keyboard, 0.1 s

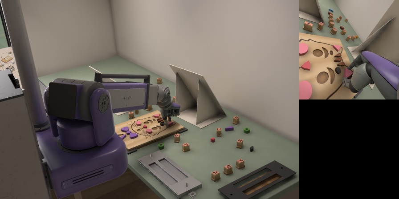R 7 850 1573, 0 100 1, 35 -1 94, 8, tips 15 27 122, 15 68 122, 7 33 70, -8 28 64, -17 31 56. Base. Camera 883, -4 42 91, 100 9 0

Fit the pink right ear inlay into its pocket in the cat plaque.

> index 0 1 0
